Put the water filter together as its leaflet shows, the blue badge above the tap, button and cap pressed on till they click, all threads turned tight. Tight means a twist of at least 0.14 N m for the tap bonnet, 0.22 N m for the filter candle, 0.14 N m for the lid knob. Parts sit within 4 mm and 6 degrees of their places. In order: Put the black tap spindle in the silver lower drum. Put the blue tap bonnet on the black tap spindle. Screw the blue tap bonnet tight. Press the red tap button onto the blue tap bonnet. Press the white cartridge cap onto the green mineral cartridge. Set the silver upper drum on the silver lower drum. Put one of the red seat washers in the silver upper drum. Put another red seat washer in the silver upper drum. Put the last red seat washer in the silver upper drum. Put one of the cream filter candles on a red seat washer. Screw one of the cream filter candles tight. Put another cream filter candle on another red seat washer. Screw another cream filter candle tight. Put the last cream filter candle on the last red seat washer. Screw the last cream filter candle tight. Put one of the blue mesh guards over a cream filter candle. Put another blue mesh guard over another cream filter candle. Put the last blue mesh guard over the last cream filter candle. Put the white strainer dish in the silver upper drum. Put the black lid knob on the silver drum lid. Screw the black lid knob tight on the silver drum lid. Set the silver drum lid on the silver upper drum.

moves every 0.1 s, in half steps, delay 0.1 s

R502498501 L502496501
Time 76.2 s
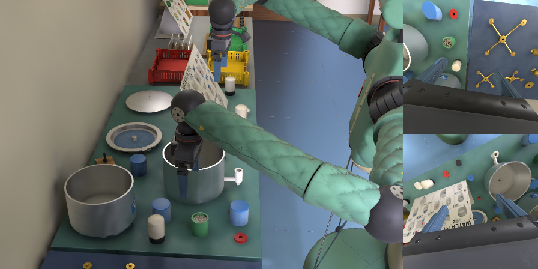C532 R516680644500600500478500402110e561640761 L493698514500600500479500402110e599668450

R502494501 L502494501
R502486501e492496492 L502486501e491484504
R504476501e492484494 L502474501e493472504
R504468501e494474493 L504464501e493462504
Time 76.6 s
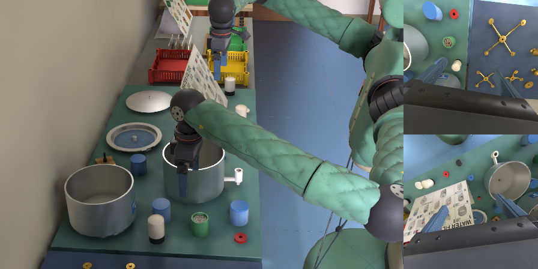C532 R516678644500600500478500402110e561639761 L493697514500600500478500402110e599667450

R502460501e494470491 L504458501e491458504
R502448501e494464491 L502448501e489454505
R502446501e494462491 L502448501e489450505
R502454501e492466492 L502452501e491452504
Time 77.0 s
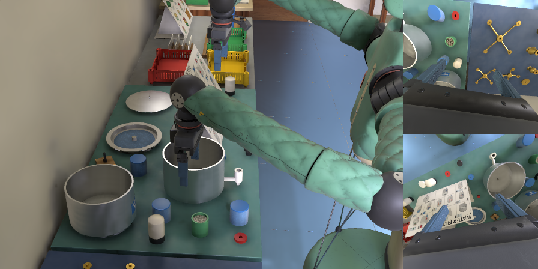C532 R516671644500600500479500402110e562631761 L493689514500600500478500402110e599660450

R502456501e492466492 L502454501e491452504
R502454501e494462491 L502454501e491450504
R504456501e494464491 L503454503e491452504
R505460503e492470492 L505458503e491456504
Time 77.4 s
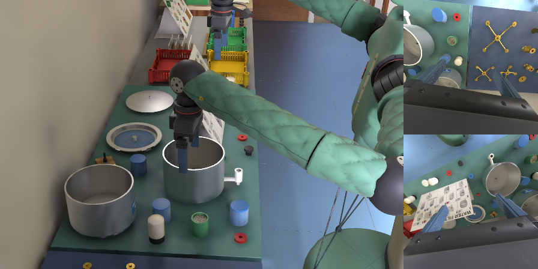C532 R516660644500600500479500402110e562622761 L493678514500600500478500402110e599650450

R503462503e492470492 L504460501e491456504
R502460501e492468492 L502460501e491454504
R502458501e492466492 L502456501e491454504
R502454501e492464492 L502452501e491452504
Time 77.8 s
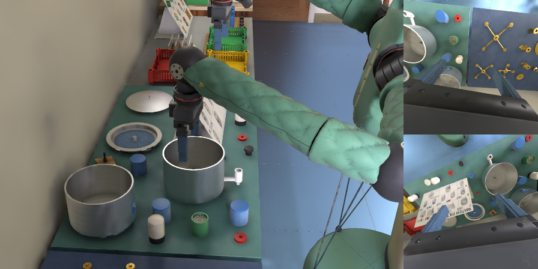C532 R516652644500600500479500402110e562614761 L493670514500600500478500402110e599642450

R502452501e492462492 L502450501e491450504
R504452501e492462492 L503452503e491448504
R504452501e492462492 L504452501e491448504
R502452501e494460491 L502450501e491446504
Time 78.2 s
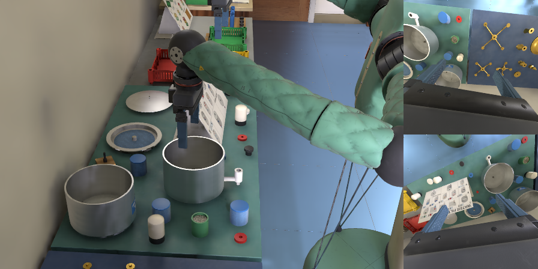C532 R516642644500600500479500402110e562604761 L493660514500600500478500402110e599633450

R502456501e494464491 L502456501e491452504
R502460501e492468492 L503458503e491454504
R502458501e492466492 L504458501e491452504
R505456503e492466492 L502454501e491452504
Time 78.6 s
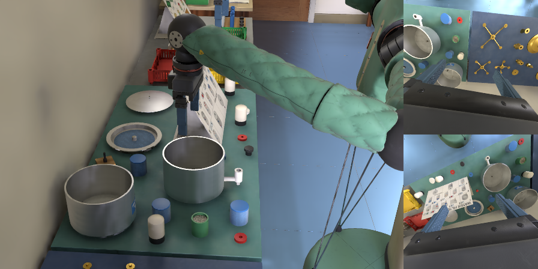C532 R516633643500600500479500402110e562595761 L493652514500600500478500402110e599624450

R505458503e492468492 L502456501e491452504
R504462501e492468492 L505462503e491452504
R502474501e490476492 L505470503e491460504
R502484501e492488492 L502484501e488474503
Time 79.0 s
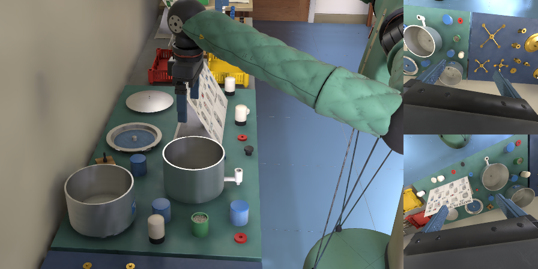C532 R516625643500600500479500402110e562586761 L493644514500600500478500402110e599615450

L502494501
hold
hold
hold
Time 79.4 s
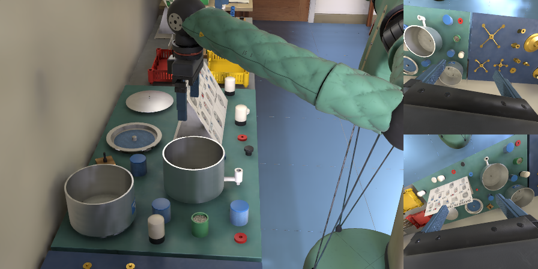C532 R516625643500600500479500402110e562584761 L493643514500600500478500402110e599613450

hold
B501502502
B504509507
B507518514
B510527520
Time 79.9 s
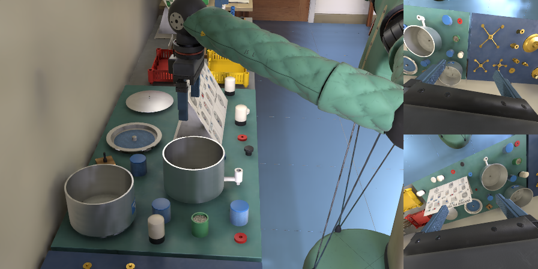C532 R516624641500600499479499402110e559584758 L493642511500600500479500402110e600613447

B513534526
B515538529
B515538530
B513536528
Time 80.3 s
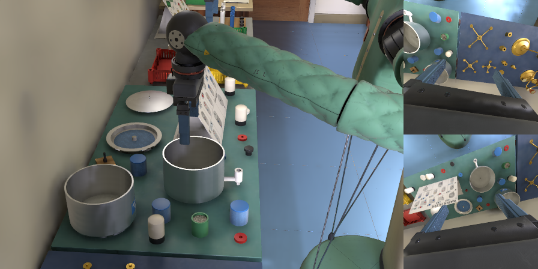C532 R507625616500600500487500401110e542584736 L494644484500600500487500401110e606613430

B511529523
B508521516
B504510508
hold
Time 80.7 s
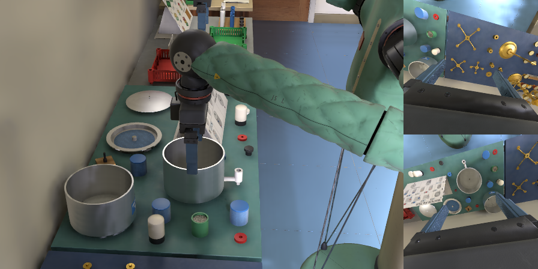C532 R501625594500600500493500400110e529584718 L497643463500600500493500400110e612613415

hold
hold
hold
hold
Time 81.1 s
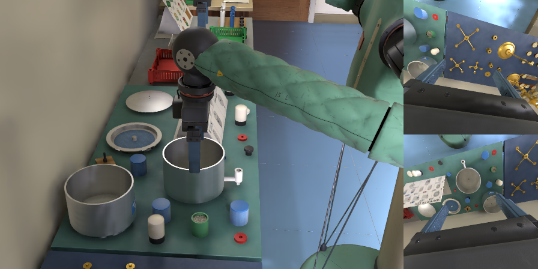C532 R501624594500600499494499400110e528584716 L498642462500600500494500400110e613613414

hold
hold
hold
hold
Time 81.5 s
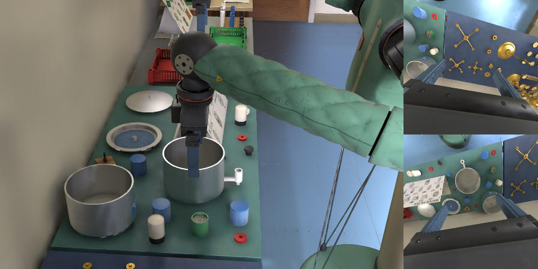C532 R501625592500600500494500400110e528584716 L498643460500600500494500400110e613613414

hold
L502498500 E488510
E468528
E450543
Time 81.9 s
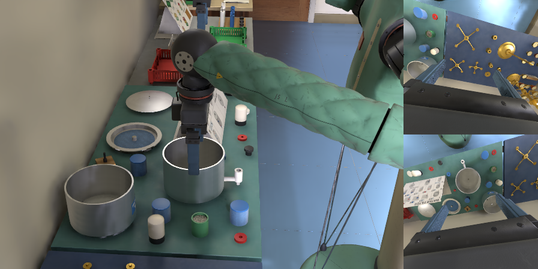C532 R501624593500600500494500400110e528584716 L498643461500600500494500400110e613613414

E450543
hold
hold
hold
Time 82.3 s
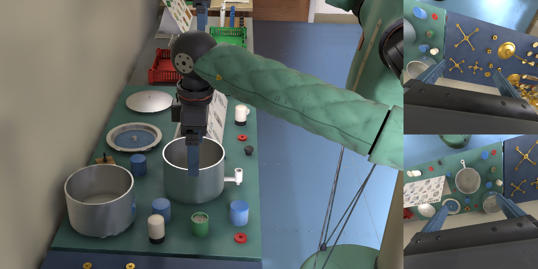C532 R501625592500600500494500400110e528584716 L498643460500600500494500400110e613613414

hold
hold
hold
hold
Re497496489
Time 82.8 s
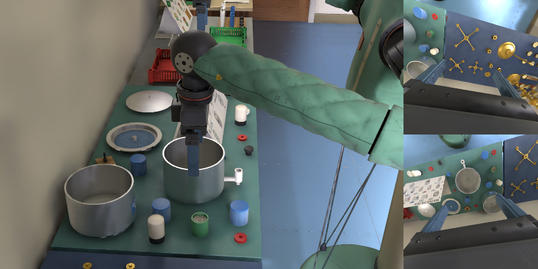C532 R501625592500600500494500400110e528584716 L497643460500600500494500400110e613613414

Re507468489
Re515448489
Re521438487
Re522436483
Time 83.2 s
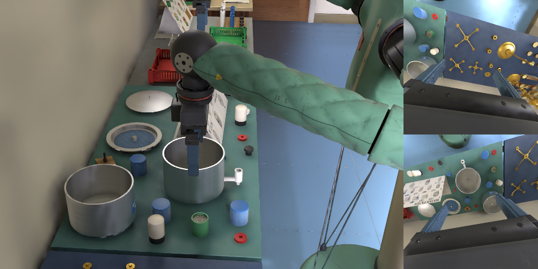C532 R501625593500600500494500400110e530577716 L497643461500600500494500400110e613613414

Re521438481
Re523438478
Re524442476
Re525442472
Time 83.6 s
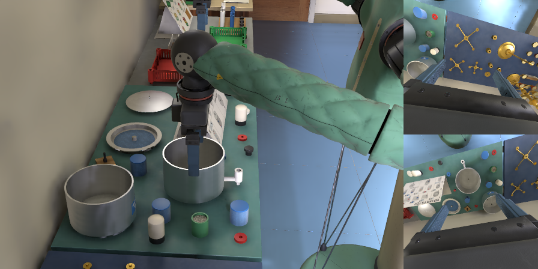C532 R501625592500600500494500400110e537562714 L498643460500600500494500400110e613613414

Re524444470
Re524446468
Re524448463
Re526446461
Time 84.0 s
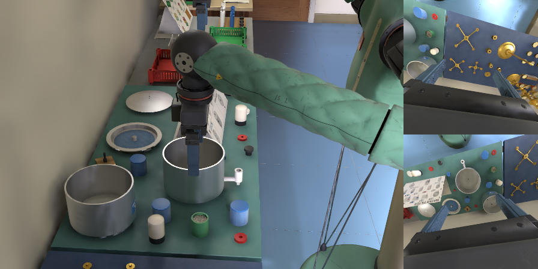C532 R501625593500600500494500400110e544548711 L498643461500600500494500400110e613613414

Re525450459
Re513470467
hold
hold
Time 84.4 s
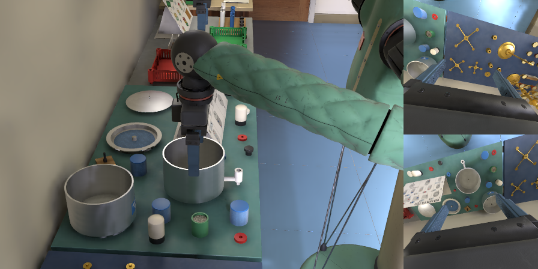C532 R501624592500600500494500400110e552537705 L498643460500600500494500400110e613613414

hold
R483524512
R464550519e463536488
R445572527e455548489
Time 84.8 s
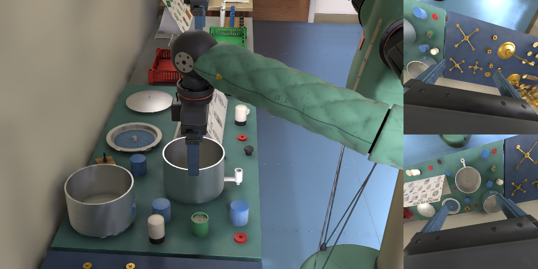C532 R498628594500600500494500400110e551538706 L498643461500600500494500400110e612613414

R432582531e451558490
R425592535e447566489
R425590535500500500497e448568488
R427588535e450568488
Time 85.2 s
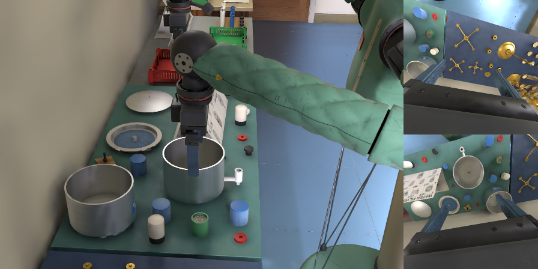C532 R483647600501600500494500400110e543548706 L497643461500600500494500400110e612613414

R426588537501500502481e450572486
R424586538e452574485
R423586536499500502485e453576483
R421586536
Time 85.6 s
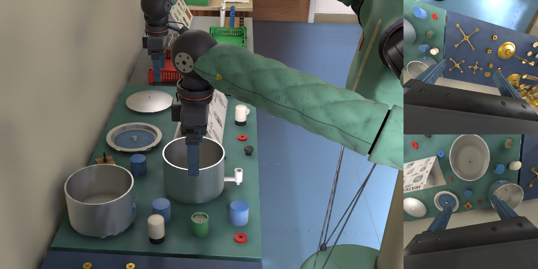C532 R466666607501600500494500400080e534561705 L498643461500600500494500400110e613613414

R419582537501500502484
R419584537
R421586534501500502484e458588471
R426588533e461588468
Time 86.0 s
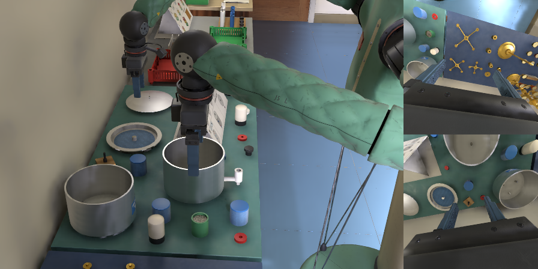C532 R450683614501600500494500400060e526577704 L497643461500600500494500400110e613613414

R429590534499500502484e462590465
R431592533
R428592532499500502496
R424588533e467632466
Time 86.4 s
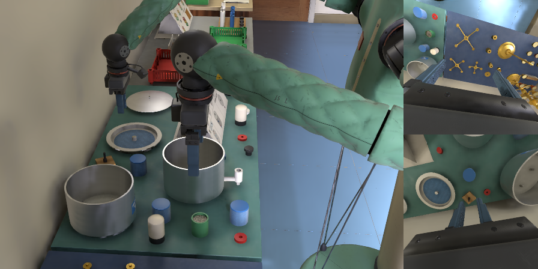C532 R432706622501600500494500400024e520594700 L498643461500600500494500400110e613613414

R422584534e473632460
R433592533
R445600525501500502500
R465602515
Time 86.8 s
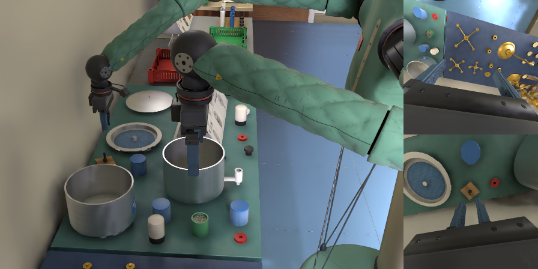C532 R416727629501600500494500400024e515617695 L497643461500600500494500400110e613613414

R485598507
R497582505
R502556501
R502526501
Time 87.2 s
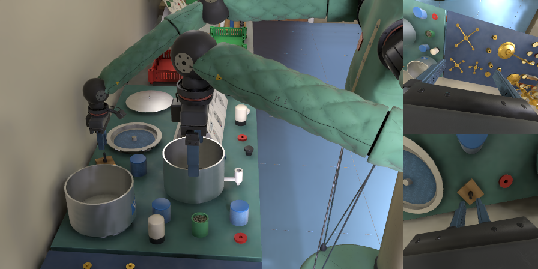C532 R413746630500600500494500400024e514635687 L497643460500600500494500400110e613614414

hold
hold
hold
hold
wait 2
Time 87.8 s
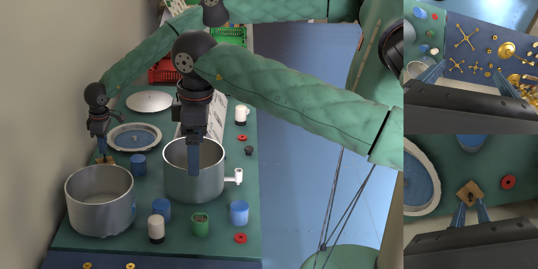C532 R413749630500600500494500400024e514638686 L498643461500600500494500400110e613613414

R502500501
R504504501
R505506503
R505508503
R503508503
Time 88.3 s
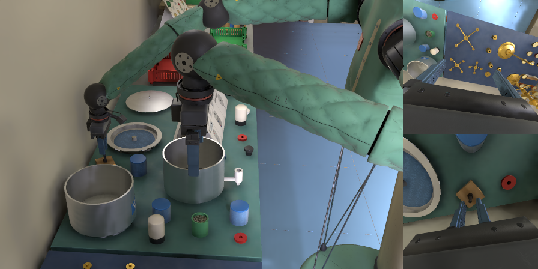C532 R413750630500600500494500400024e514638686 L498643461500600500494500400110e613613414

R502508501
R502508501
R504508501
R502506501
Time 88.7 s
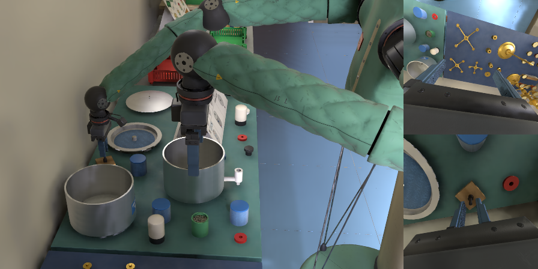C532 R413753630500600500494500400024e514640685 L498643461500600500494500400110e613613414

R502508501e499526463
R502508501
R502506501
hold
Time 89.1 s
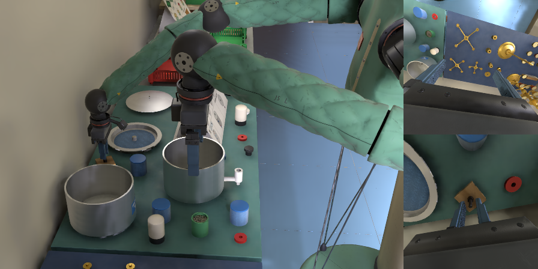C532 R413755630500600500494500400024e514641684 L497643461500600500494500400110e613613414

hold
hold
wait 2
R504494501
R506494500
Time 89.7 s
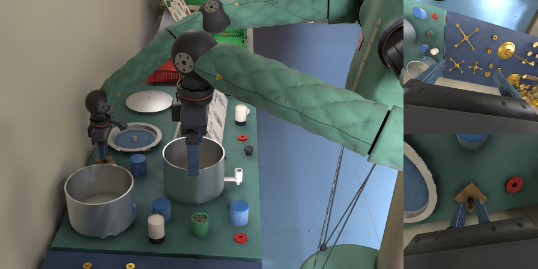C532 R413756630500600500494500400024e514642684 L498643461500600500494500400110e613613414

R505494503
hold
hold
R502496501500500500476
hold
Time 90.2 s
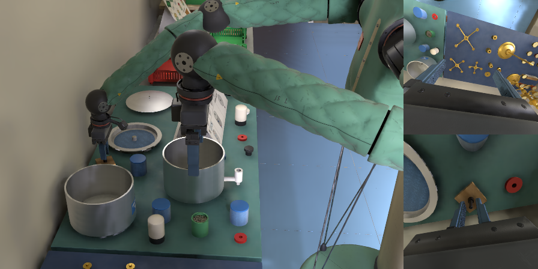C532 R413756630500600500494500400024e514641684 L498643461500600500494500400110e613613414

hold
hold
hold
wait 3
R502480501
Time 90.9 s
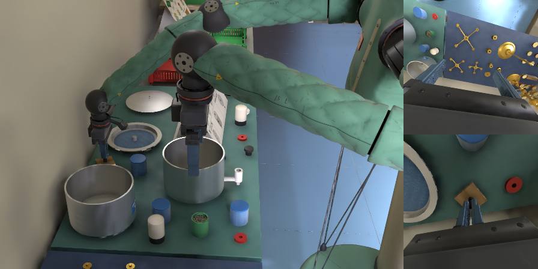C532 R413756630500600500494500400006e514641684 L498643461500600500494500400110e613613414

R504462501
R511444501
R524432497
R553424490
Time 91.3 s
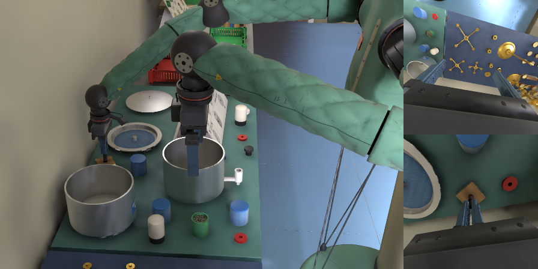C532 R414749630500600500494500400006e514636687 L497643461500600500494500400110e613613414

R582426481
R602428479e510420541
R608434476
R610438475
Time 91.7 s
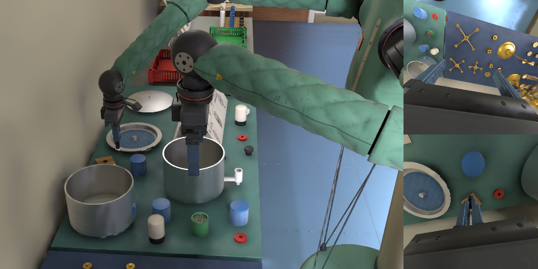C532 R426736627499600500494500400006e516617699 L498643461500600500494500400110e613613414

R611444475
R615448474
R616452475e514478531
R618456475e513484529
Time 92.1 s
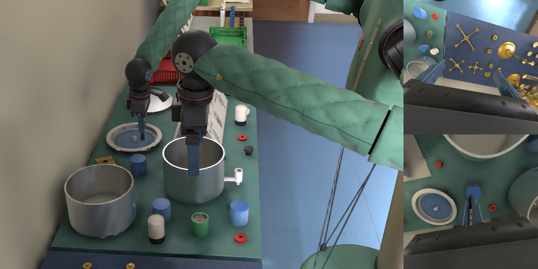C532 R453722620499600500494500400006e520601708 L498643460500600500494500400110e613613414

R622462474e511474515
R621470472
R621480472
R623490471e500482485
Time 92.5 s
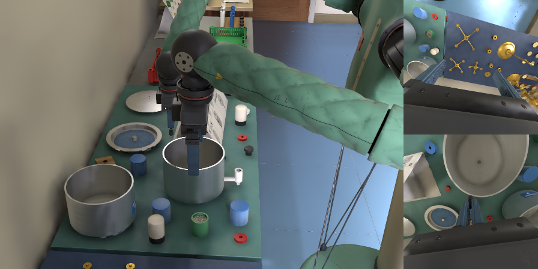C532 R478715615499600500494500400006e524593714 L498643461500600500494500400110e613613414

R625496473e497482478
R624502473e494488473
R622508474
R619518472
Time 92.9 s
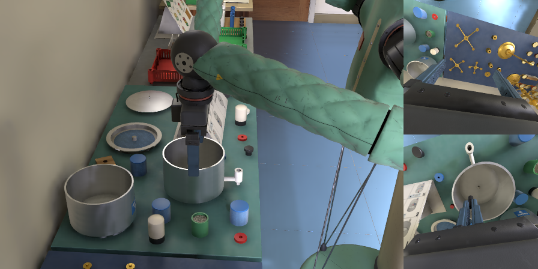C532 R504714608500600500494500400006e525587711 L498643460500600500494500400110e613613414

R607536474
R581564478500500500500e471544444
R547582484e469558447
R524578491e475562458
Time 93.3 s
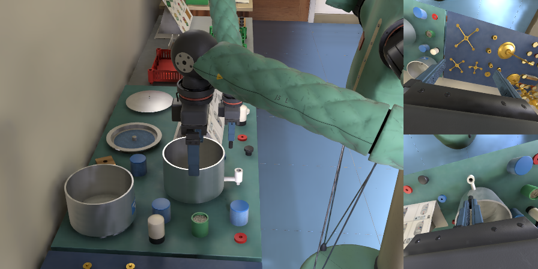C532 R526722603500600500494500400006e521591703 L498643461500600500494500400110e613613414

R511558495
R504530501
hold
hold
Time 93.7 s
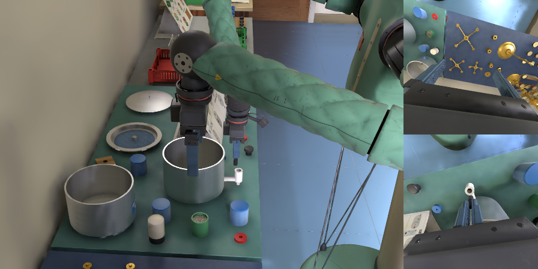C532 R529736601500600500494500400006e518600698 L497643461500600500494500400110e613613414

hold
hold
hold
hold
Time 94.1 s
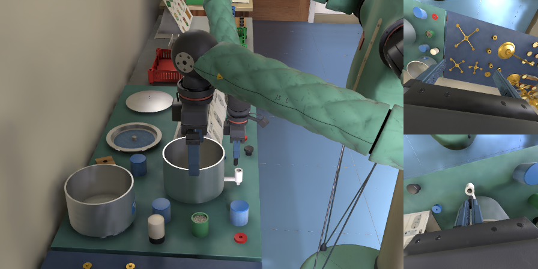C532 R529736601500600500494500400006e518600698 L498643460500600500494500400110e613613414

R502498501
hold
hold
hold
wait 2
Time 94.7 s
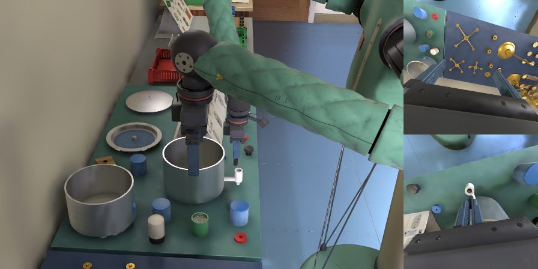C532 R529736601500600500494500400006e518600698 L498643461500600500494500400110e613613414

hold
hold
R501498502
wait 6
R515506502e496536507
